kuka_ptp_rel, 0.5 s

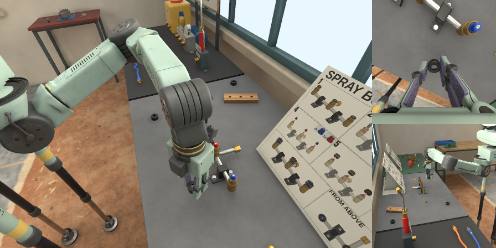R joints -29 109 83 111 70 89 -119, 619 -218 880, 0 -1 -100, 59 -81 1, 27. Torso joints 576. Base. Camera 575 -465 1313, 12 73 -68, 97 -23 -8

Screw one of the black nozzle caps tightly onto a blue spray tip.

PTP_REL {A1 4.59, A2 2.51, A3 0.13, A4 -15.49, A5 -1.98, A6 5.36, A7 -22.87}
GRIP(1.4)
SET_torso({t1 -1.3})
